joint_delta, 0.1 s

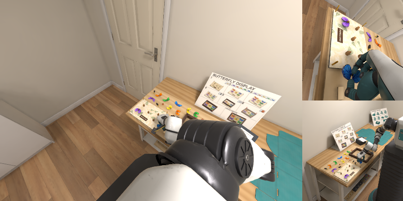R joints -45 35 131 -6 -61 53, 231 -359 76, -7 -6 -100, 92 -38 -4, 7, tips 18 30 107, 18 59 110, 6 45 64, -10 42 58, -22 41 52. Torso joints 439. Base. Head -46 49. Camera 43 -61 739, 46 -47 -75, -72 -70 0

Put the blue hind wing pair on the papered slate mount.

R542573495624514381493t500503497i501492496m500500500r500499500l501499501 B500500500
